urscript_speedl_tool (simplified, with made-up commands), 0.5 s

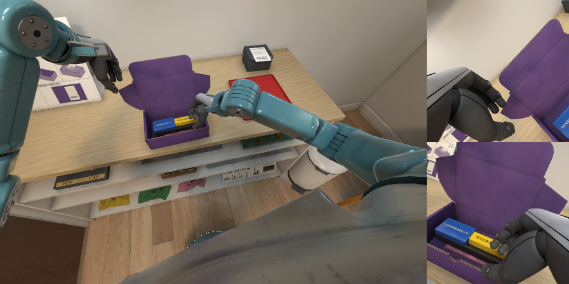R -64 433 358, -46 88 -13, -27 0 96, 27, tips 15 27 124, 21 68 125, 4 69 125. L -251 277 355, -1 100 7, 14 7 -99, 26, tips 15 -26 125, 21 -67 125, 4 -67 126. Base. Camera 529, 0 85 53, 100 0 0

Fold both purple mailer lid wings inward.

right: speedl(in_tool([-0.008, -0.020, -0.004, 0.00, 0.18, 0.02]), a=5)
right: rq_move(186)
right: set_thumb([0.001, -0.002, 0.000])
right: set_index([0.000, 0.000, 0.000])
right: set_middle([0.000, 0.000, 0.000])
left: speedl(in_tool([0.096, -0.147, -0.042, -0.01, -0.01, -0.21]), a=5)
left: rq_move(186)
left: set_thumb([0.000, 0.000, 0.000])
left: set_index([0.000, 0.000, 0.000])
left: set_middle([0.000, 0.000, 0.000])
set_base([0.000, 0.000, 0.000])
